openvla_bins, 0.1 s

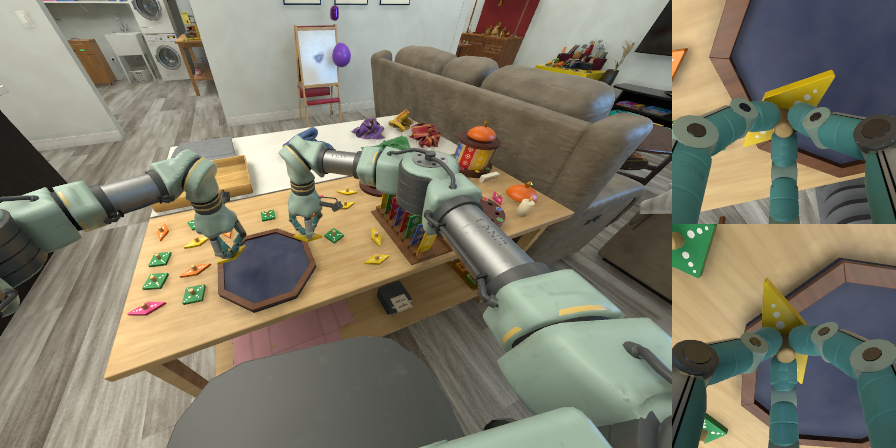R -83 22 689, 0 73 68, -72 47 -51, 7, tips 0 -10 146, 11 6 146, -11 6 146. L -290 70 637, 0 73 69, 84 -37 39, 8, tips 0 12 146, 11 -6 146, -10 -6 146. Base. Head -12 43. Camera 583, 0 -73 -68

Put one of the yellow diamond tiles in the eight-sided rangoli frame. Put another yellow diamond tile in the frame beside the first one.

128 128 128 128 128 128 0 128 128 128 128 128 128 128 128 128 128 128 128 128 128 128 0 128 128 128 128 128 128 128 128 128 144 132 127 128 128
